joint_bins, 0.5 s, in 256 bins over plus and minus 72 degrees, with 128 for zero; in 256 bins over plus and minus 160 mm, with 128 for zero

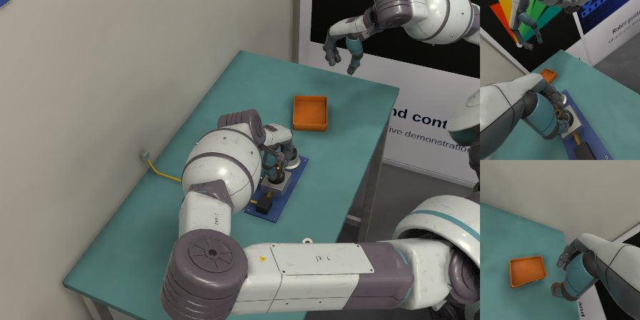R joints 117 49 -56 123 64 -102 62, 688 -164 184, 0 0 -100, 100 0 0, 41, tips 22 28 153, 30 88 155, 6 89 154. L joints -7 120 43 124 125 -41 -31, 598 176 86, -1 0 -100, -30 95 0, 30, tips 24 -33 153, 30 -84 154, 5 -83 154. Torso joints 280. Camera -91 823 1133, 54 -42 -73, -65 -75 -5

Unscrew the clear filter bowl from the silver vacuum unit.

128 128 128 128 128 128 128 88 128 128 128 128 128 128 128 128 128 154 144 98 142 78 152 222 33 127 128 128 128 128 128 128 128 128 128
